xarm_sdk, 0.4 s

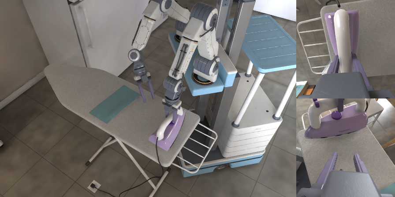R 589 217 1025, -16 60 -78, 97 26 0, 41. L 508 373 1034, 0 0 -100, 69 -73 0, 29. Camera 731 1100 2035, -10 -66 -75, -98 19 -3
right.set_servo_cartesian([588.8, 216.8, 1024.8, 179.9, -38.4, 105.0])
right.set_gripper_position(435)
left.set_servo_cartesian([508.2, 372.9, 1034.0, 180.0, 0.1, 43.3])
left.set_gripper_position(311)

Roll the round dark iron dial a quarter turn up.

right.set_servo_cartesian([612.1, 191.0, 1040.4, 180.3, -31.8, 104.7])
right.set_gripper_position(531)
left.set_servo_cartesian([429.7, 452.5, 1037.3, 179.9, 0.1, 44.3])
left.set_gripper_position(0)
